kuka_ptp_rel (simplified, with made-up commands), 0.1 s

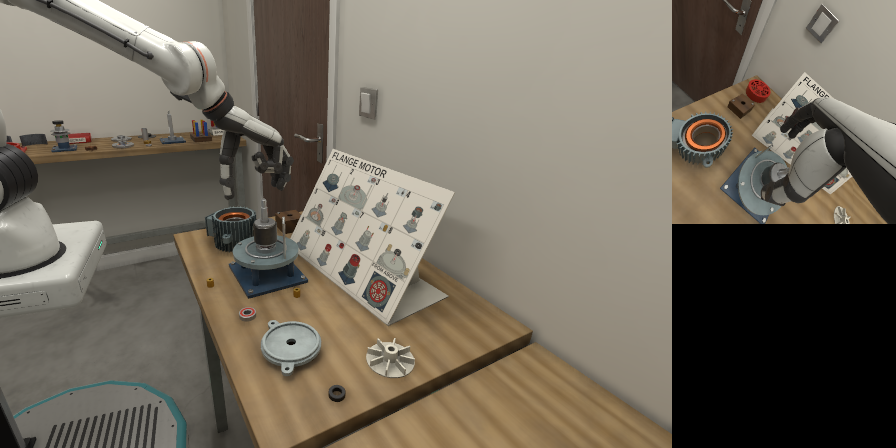R joints 13 -5 122 24 42 -69, 561 -16 220, 0 0 -100, 93 37 0, 105, tips 21 4 177, 34 130 178, 9 130 178, -14 57 94, -31 55 85. Torso joints 504. Base. Camera 458 -889 512, 30 86 -41, 95 -32 3

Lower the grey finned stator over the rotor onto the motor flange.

PTP_REL {A1 -2.93, A2 -1.24, A3 2.37, A4 -1.97, A5 -4.13, A6 8.26}
GRIP(134.6)
SET_thumb({thumb_x 0.0, thumb_y -4.7, thumb_z -0.9})
SET_index({index_x 0.3, index_y 5.6, index_z 0.1})
SET_middle({middle_x 0.0, middle_y 5.4, middle_z 0.1})
